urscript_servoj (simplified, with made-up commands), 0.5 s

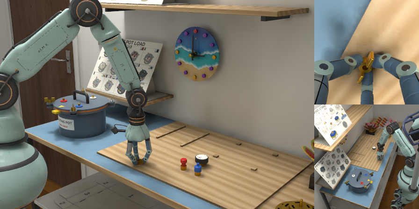R joints 30 40 113 7 22 -36, 385 -227 24, 1 0 -100, 100 0 1, 12, tips 0 -15 147, 11 6 146, -12 8 147. Torso joints 313. Base. Camera -556 -1195 658, 70 65 -29, 68 -74 0
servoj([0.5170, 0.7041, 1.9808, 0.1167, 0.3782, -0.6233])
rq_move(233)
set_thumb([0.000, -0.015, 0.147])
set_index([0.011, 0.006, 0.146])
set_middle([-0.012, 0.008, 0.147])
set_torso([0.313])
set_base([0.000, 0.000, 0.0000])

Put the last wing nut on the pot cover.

servoj([0.4897, 0.6452, 1.9946, 0.0990, 0.4229, -0.6713])
rq_move(255)
set_thumb([0.000, 0.002, 0.138])
set_index([-0.008, -0.004, 0.134])
set_middle([0.009, -0.006, 0.132])
